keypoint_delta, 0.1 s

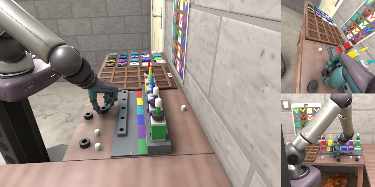R -142 356 572, 0 100 0, 58 0 81, 23, tips 15 25 125, 24 62 125, 7 62 126, -10 40 65, -21 39 58. Base. Camera 370, -2 47 88, 100 4 0

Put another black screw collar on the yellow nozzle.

R520462507510499513491499489t500509498i499495499m500496498r500500497l501500497 B500500500
